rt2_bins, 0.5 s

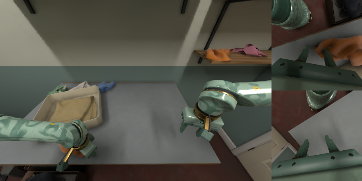R 339 -233 172, 0 -1 -100, 28 96 -1, 55. L 309 234 24, 3 4 -100, 51 86 4, 47. Base. Head 0 40. Camera 154 0 556, 77 0 -64, 0 -100 0

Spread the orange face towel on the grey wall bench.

0 128 128 128 128 128 128 128 128 128 126 130 128 128 147 128 128 128 128 128
